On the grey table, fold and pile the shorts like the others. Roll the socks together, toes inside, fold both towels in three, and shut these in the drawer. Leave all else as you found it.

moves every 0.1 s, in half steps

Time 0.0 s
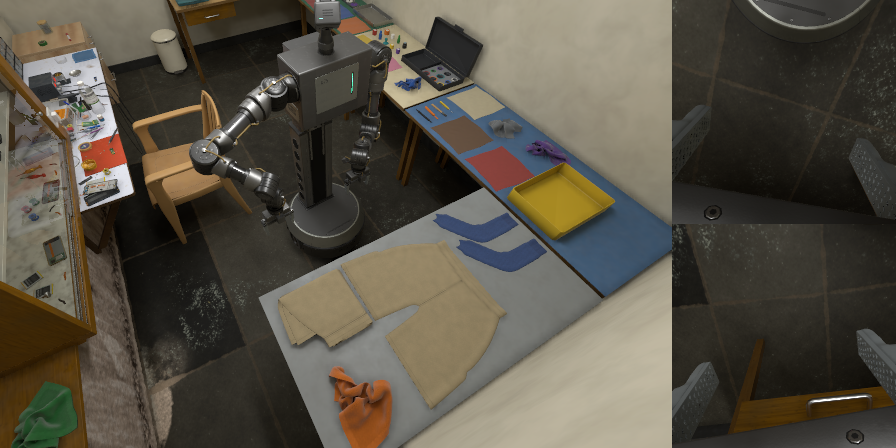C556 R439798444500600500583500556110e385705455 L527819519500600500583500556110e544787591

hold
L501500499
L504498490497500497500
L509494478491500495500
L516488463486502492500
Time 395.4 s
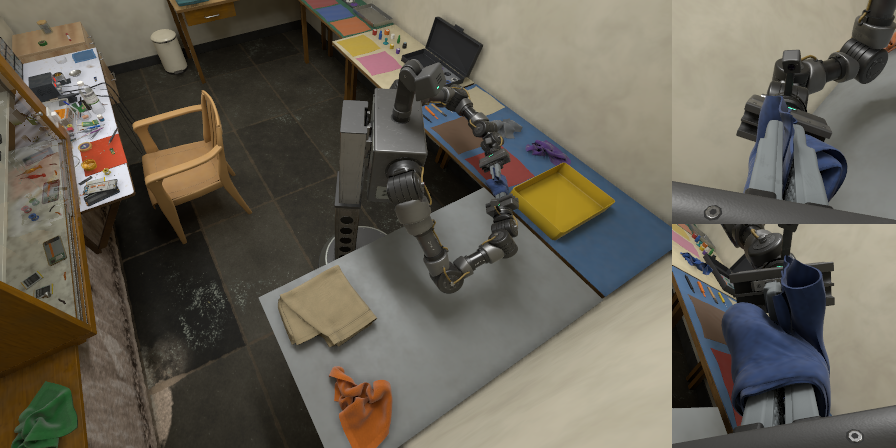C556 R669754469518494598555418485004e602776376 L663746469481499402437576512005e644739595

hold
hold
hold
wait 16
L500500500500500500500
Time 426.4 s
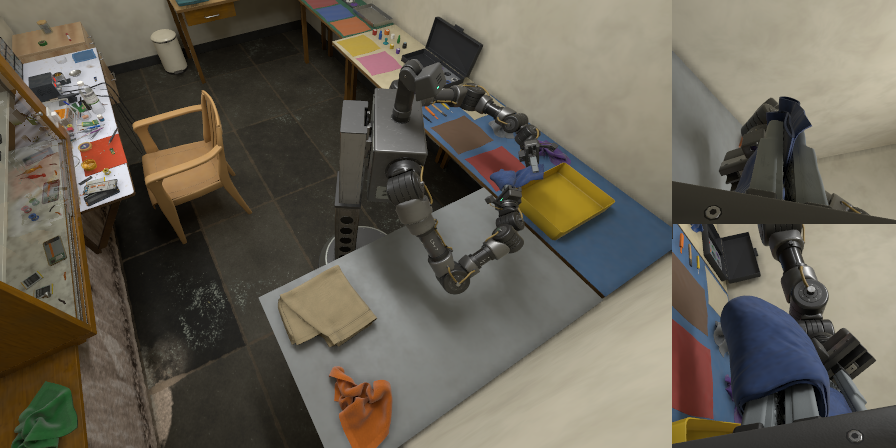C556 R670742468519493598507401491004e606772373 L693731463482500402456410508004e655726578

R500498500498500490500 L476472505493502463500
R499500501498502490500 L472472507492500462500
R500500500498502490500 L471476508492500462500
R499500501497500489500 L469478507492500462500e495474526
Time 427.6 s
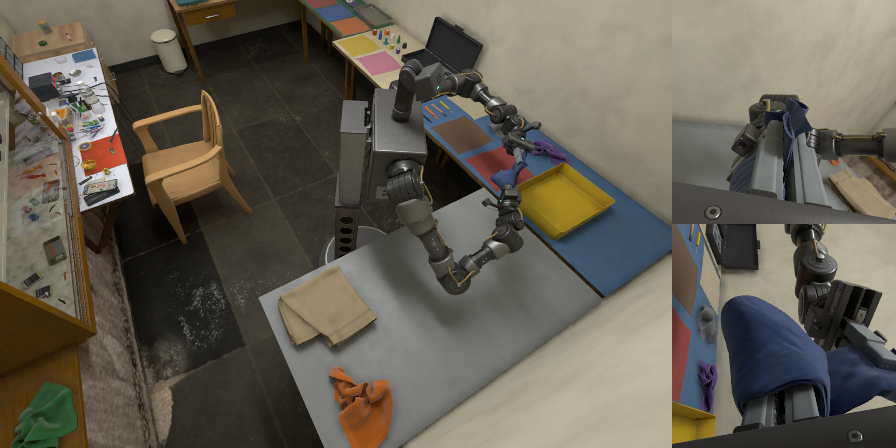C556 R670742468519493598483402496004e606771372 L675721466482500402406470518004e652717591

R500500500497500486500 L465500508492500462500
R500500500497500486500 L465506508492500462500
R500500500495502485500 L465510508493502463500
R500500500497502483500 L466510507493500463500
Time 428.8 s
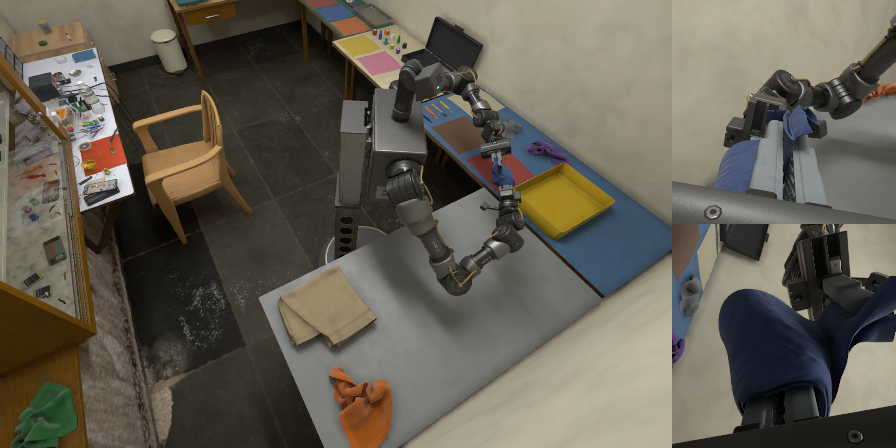C556 R670742468518493598449414504004e606770370 L658731470482500402415551516004e648718598

R500498500496502475500 L485538505493500463500
R500498500495502470500 L490544502492500462500
R501498499493504469500 L497548500493500463500
R501498499495504473500 L501542499496502469500
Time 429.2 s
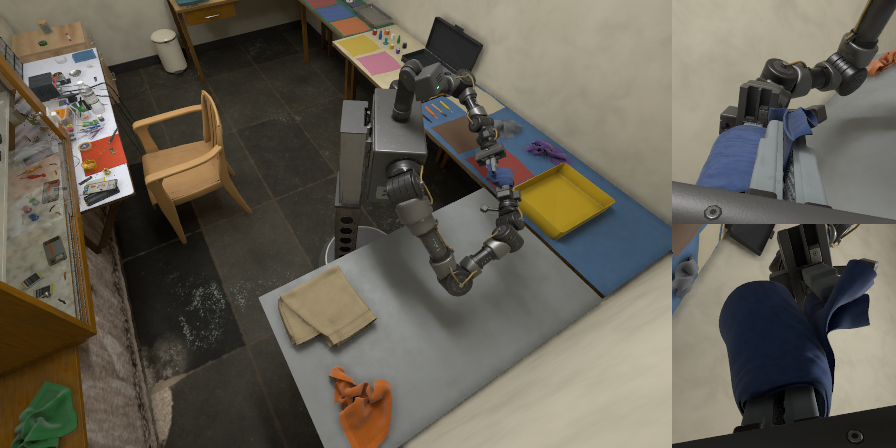C556 R670742468519493598433426508004e606769370 L656739470482499402431571512004e648723598

R501498499497502480500 L504534498496502477500
R501498499498500487500 L503522500498500487500
R501498499
hold
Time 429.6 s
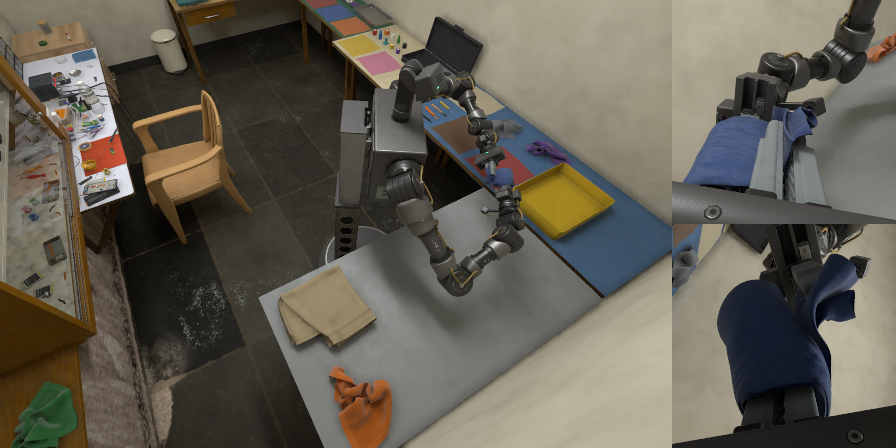C556 R670742468518493598428431509004e606769369 L657743470482499402437577511004e648725597

hold
hold
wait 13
R501496499500502497500 L500504500
R501496499500502492500 L500506500
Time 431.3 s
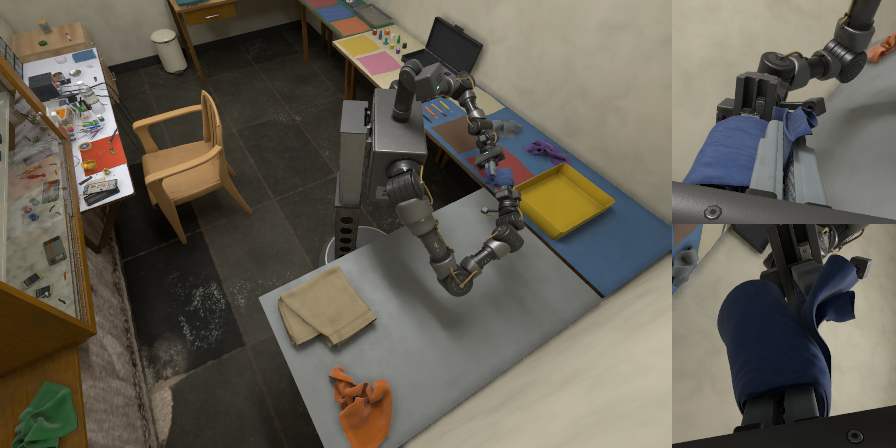C556 R670742468518493598427432509004e606769369 L657743470482499402437577511004e648725597

R501496499500502486500 L501508501501502499500
R501496499498502482500 L501510501
R501494499498502479500 L503512500501500499500
R501494499496502477500 L503512500501500499500
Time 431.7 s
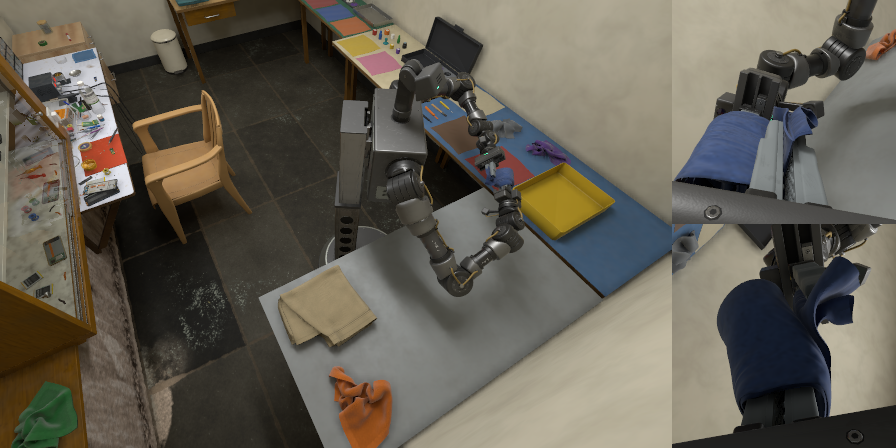C556 R670742468518493598419443511004e606768369 L658744470481500402439578511004e648725596

R501496499496504477500 L503512500501500496500
R501496499497504480500 L501512501
R501496499498502484500 L500512500
R500496500498500487500 L500510500503502500500
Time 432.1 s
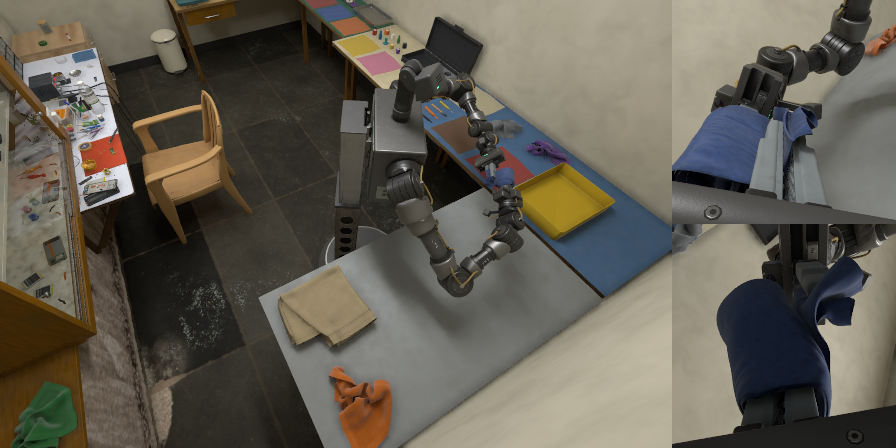C556 R670741468519493598412454514004e606768368 L658746470481500402441580511004e648726596

hold
hold
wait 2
L500500500500500500500
hold
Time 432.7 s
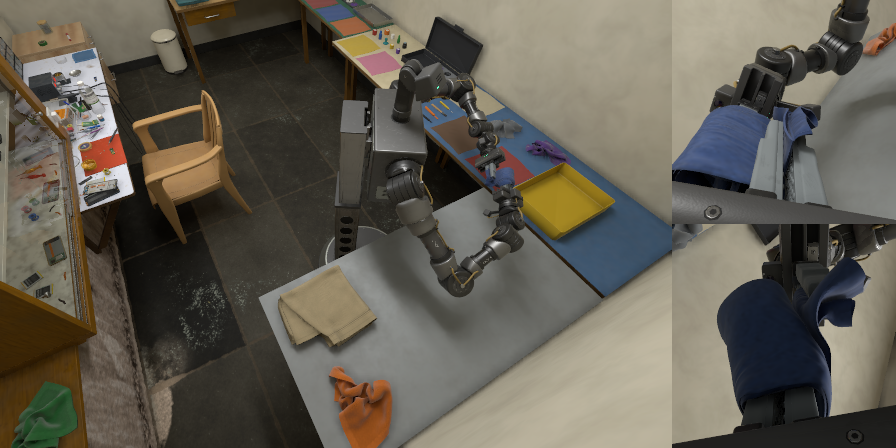C556 R670741468519493598411456514004e606768368 L658746470481500402442580511004e648726596

hold
hold
L499502501501500501515
hold
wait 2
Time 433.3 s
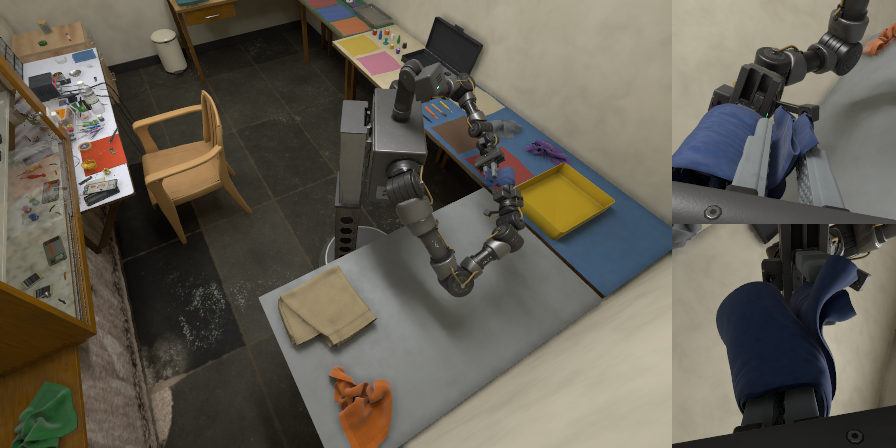C556 R670741468519493598411456514004e606768368 L658746470481500402441580511019e648726596

hold
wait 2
R500500500501500499500 L499502501
L496504502501500501500
L489504503
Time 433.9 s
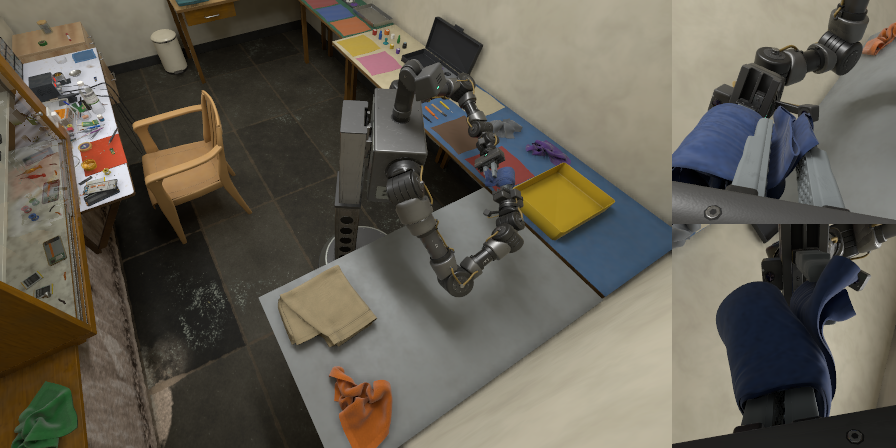C556 R670741468519492598411456514004e606768368 L658746470481500402441580512019e648726596

L483502503501498501500
L480500506501498501500
L480498506
L480496506500500503500
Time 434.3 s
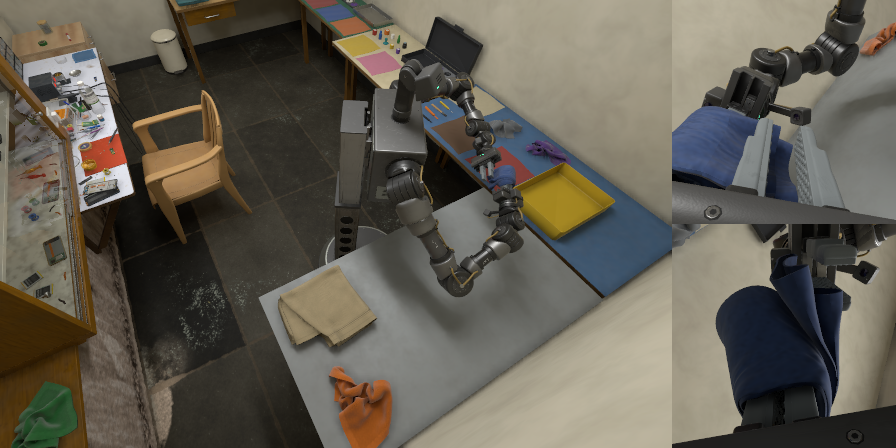C556 R670741468519492598411456514004e606768368 L654746471482501402440579512019e647726598

L480496506
L480496506502500504500
L482496508502500504500
L482496508
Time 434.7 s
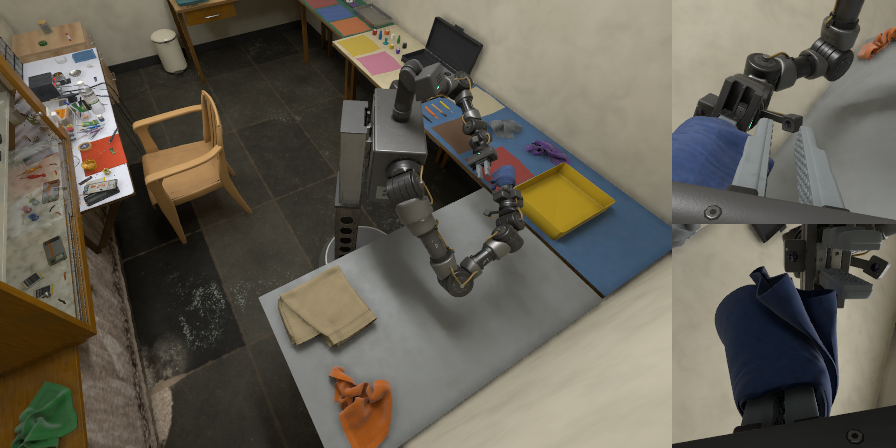C556 R670741468519492598411456514004e606768368 L650746472482501402438578512019e646726600

L482496508500500503500
L483496506500500503500
L487496505500500503500
L493498504
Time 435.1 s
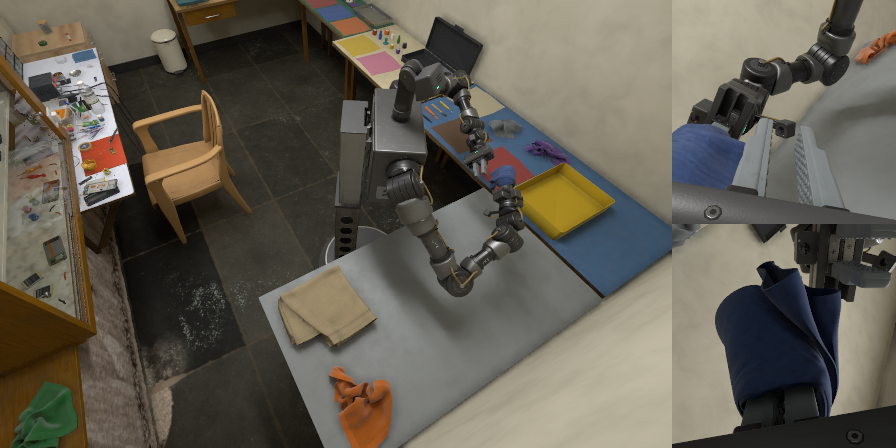C556 R670741468519492598411456514004e606768368 L647745473482501402437576512019e644726602

hold
hold
hold
hold
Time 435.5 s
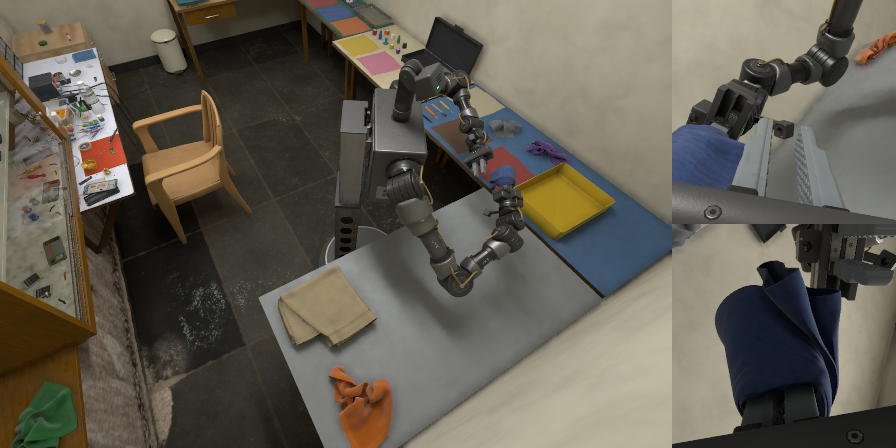C556 R670741468519492598411456514004e606768368 L647745474482501402437576512019e644726602

hold
hold
hold
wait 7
L500498514500500506540
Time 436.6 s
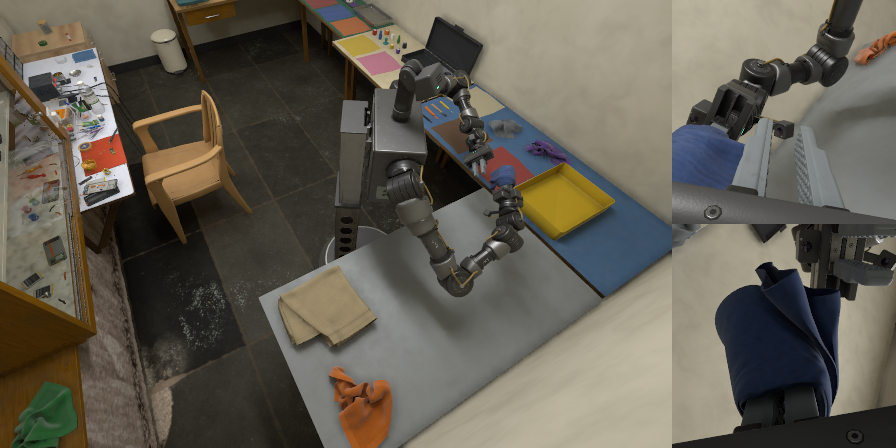C556 R670741468519492598411456514004e606768368 L647745474482501402436576512019e644726602

L501496528502500513540
L504496545503500517540
L509494555504500523540
L514494555504502525540
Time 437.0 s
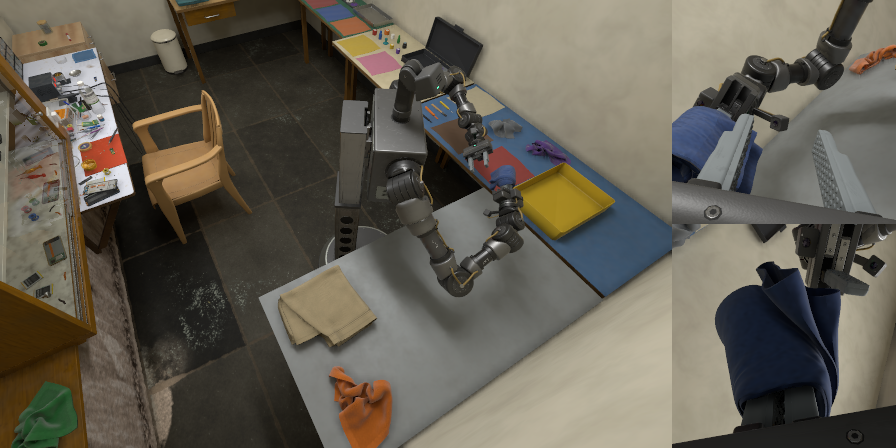C556 R670741468519492598411456514004e606768368 L648744483482500402427567514055e640725609

L518494545505502527540e481482529
L526494533507500528528
L530494523507500531500
L534492516505500532500
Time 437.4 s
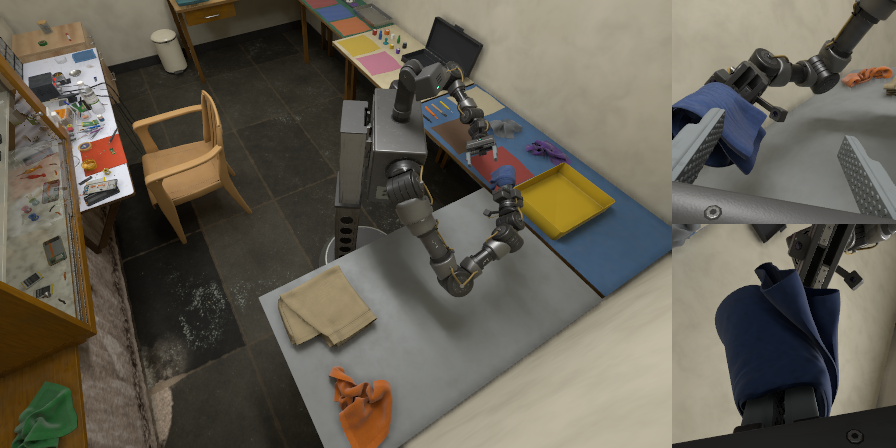C556 R670741468519492598411456514004e606768368 L653743489481500402416552516090e637722613

L539492514505500532500
L541492509507500531500
L543492504507500534500
L541494500507500534500
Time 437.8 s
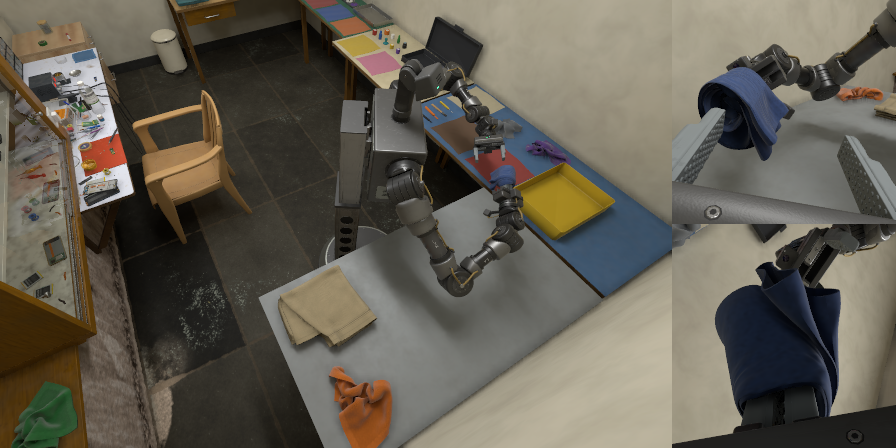C556 R670741468519492598411456514004e606768368 L662741491481500402406528518090e637722613

L539496496507500534500
L539498487507500531500
L540502480507500531500
L538504478505500524500
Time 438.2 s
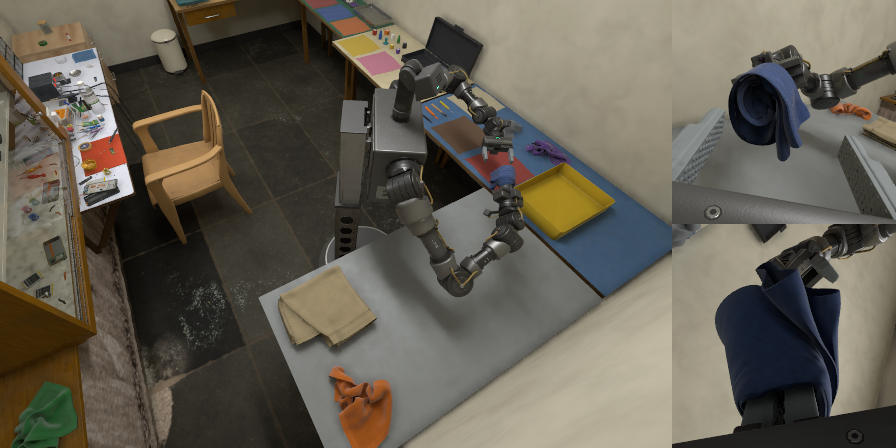C556 R670741468519492598411456514004e606768368 L670741489481500402402506519090e640723608

L528504479503500517500
L515500487502498510500
L504500496
hold
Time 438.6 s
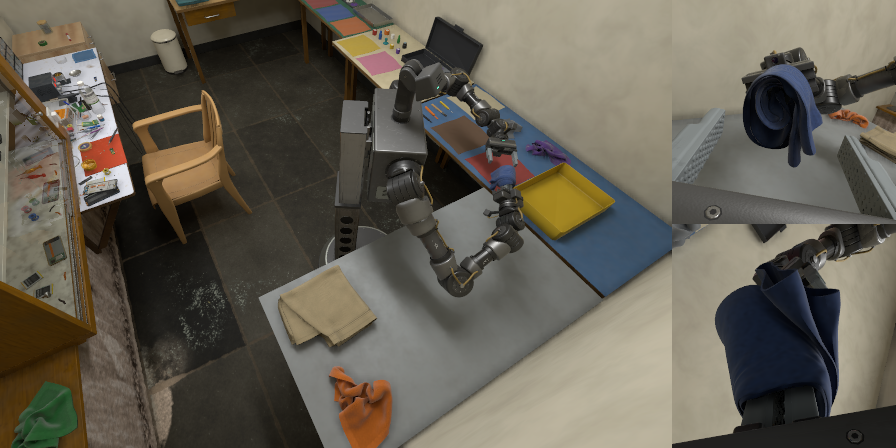C556 R670741468519492598411456514004e606768368 L673742487481500402402499519090e643724605

hold
hold
hold
R500500500500500503500 L500500494
R499500501500500506500 L498500487
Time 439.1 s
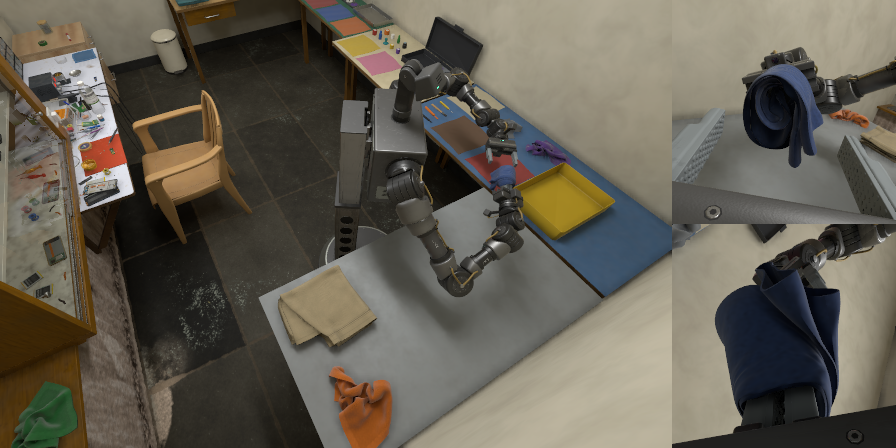C556 R670741468519492598412455514004e606768368 L673742486482500402402500519090e643724605

R500500500499500510500 L496500477
R500502500498500511500 L495500470
R500502500499498513500 L493498469
R497502500499498513500 L493498469
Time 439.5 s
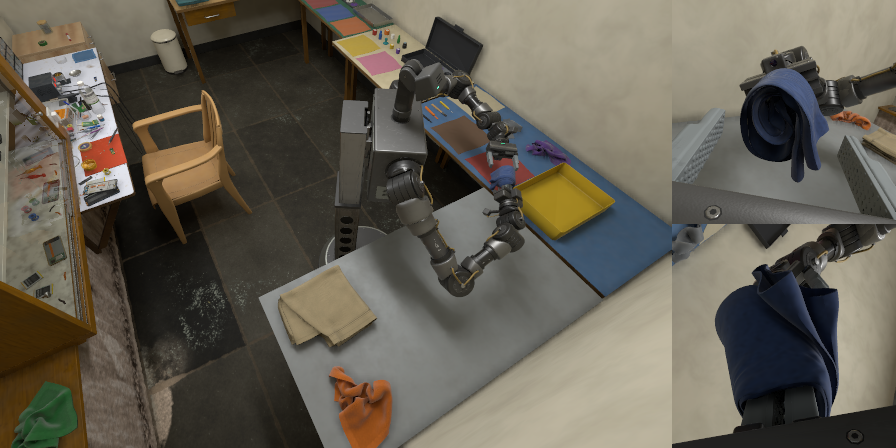C556 R670742468519495598416448513004e607767368 L672741480481500402402500519090e645725601

R500500500499500513500 L495500470
R500500500499500513500 L495500468501500499500e515496475
R500500500499498516500 L495500468e515494475
R500500500499498516500 L496498469
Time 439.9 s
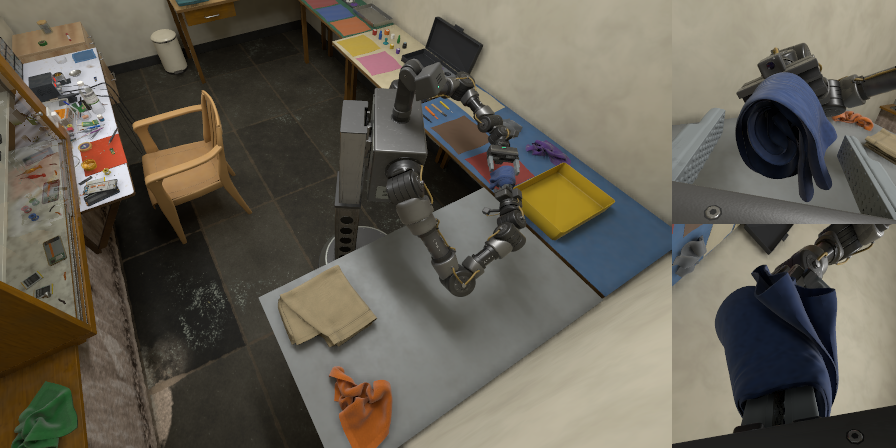C556 R670742468519497598421440513004e607766368 L671742474481500402402500519090e648725597

R500500500500500511500 L496500475
R499502501499500507500 L497498483
R499502501499500504500 L498500490
hold
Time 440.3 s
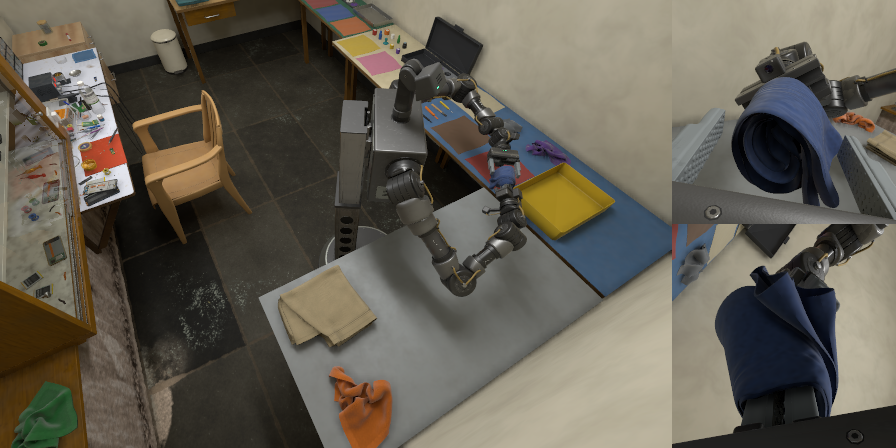C556 R670742468519499598424436514004e608766368 L671741471481500402402500519090e649725594

L500500500
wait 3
L500500500500500500496
hold
hold
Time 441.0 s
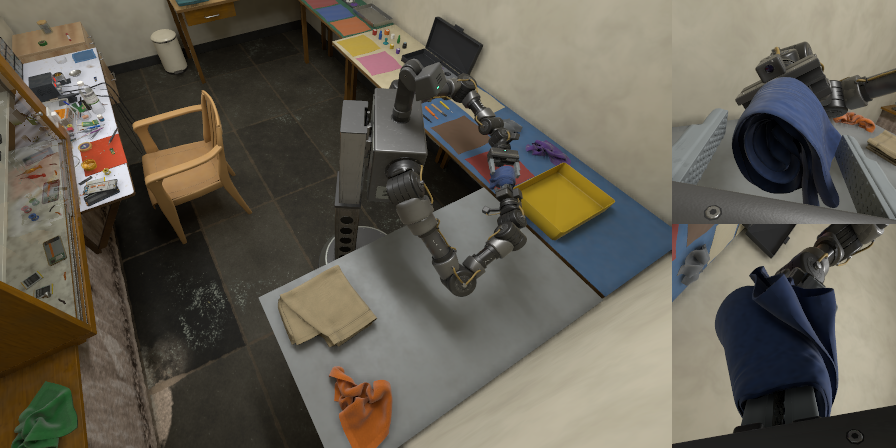C556 R670742468519499598424436514004e608766368 L671742471481500402402500519086e649725594

L500500500500500500496
hold
L500498500500500500496
hold
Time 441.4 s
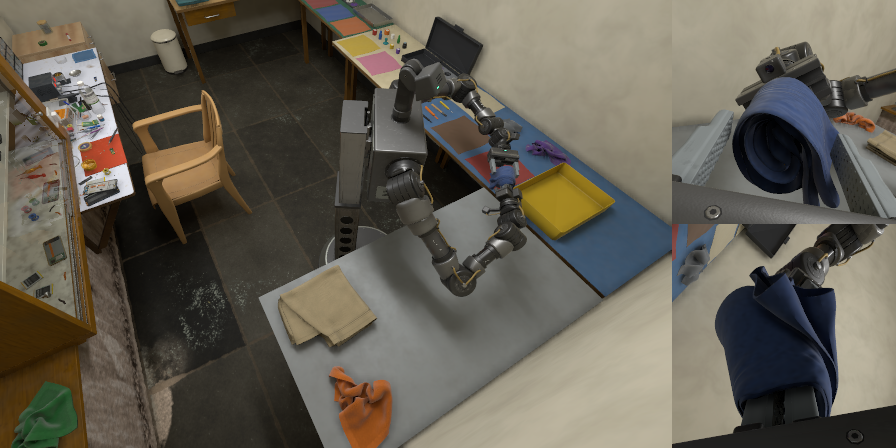C556 R670742468519499598424436514004e608766368 L671741471481500402402500519078e649725594

L500500500500500500496
hold
L499500501500500500496
hold
